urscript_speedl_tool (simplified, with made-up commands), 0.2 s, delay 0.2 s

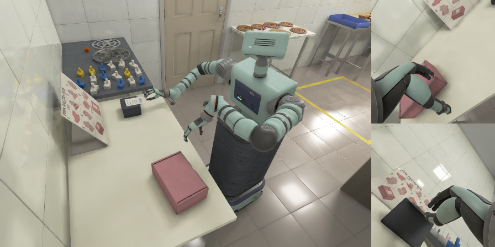R -216 788 1116, -84 42 -34, -39 -91 -16, 12, tips 13 29 103, 17 52 104, 3 54 105. L 72 727 721, 0 100 0, 88 0 48, 75, tips 12 5 104, 18 -83 105, 3 -83 106. Base. Camera 871, 3 67 74, 100 -5 0

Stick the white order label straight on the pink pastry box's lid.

right: speedl(in_tool([0.000, 0.017, 0.052, 0.00, 0.00, 0.00]), a=5)
right: rq_move(203)
right: set_thumb([-0.001, -0.032, 0.008])
right: set_index([0.000, 0.017, 0.007])
right: set_middle([0.000, 0.007, 0.005])
left: speedl(in_tool([0.000, 0.000, 0.000, 0.00, 0.00, 0.00]), a=5)
left: rq_move(17)
left: set_thumb([0.000, 0.000, 0.000])
left: set_index([0.000, 0.000, 0.000])
left: set_middle([0.000, 0.000, 0.000])
set_base([0.000, 0.000, 0.00])
